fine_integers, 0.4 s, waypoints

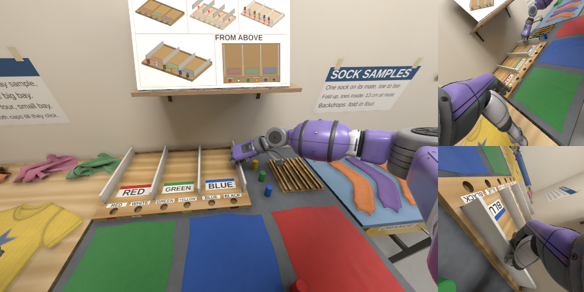R 561 -339 59, 48 -17 -86, 36 93 2, 3, tips 16 38 124, 24 56 125, 6 55 125, -10 43 56. L 400 300 202, 0 0 -100, -64 77 0, 96, tips 15 12 123, 21 -106 124, 4 -106 125, -13 -107 122. Base. Head -28 36. Camera 174 -41 493, 71 -38 -59, -47 -88 0
56091,-33936,5873,4791,25700,-1089,270,1550,3766,12377,2409,5561,12496,640,5511,12501,-1010,4310,5583,39996,30026,20243,-10702,29521,-27,9600,1503,1199,12308,2108,-10567,12423,398,-10620,12530,-1253,-10691,12154,0,0,0,-4875,6297

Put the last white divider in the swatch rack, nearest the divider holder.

56157,-33718,5133,4729,25750,-1327,0,1737,5569,11675,2178,4553,12090,505,4545,12037,-1009,4318,5585,39978,30005,20226,-10702,29522,-28,9600,1502,1196,12309,2111,-10564,12424,396,-10617,12530,-1255,-10692,12153,4,1,-1,-4868,6288
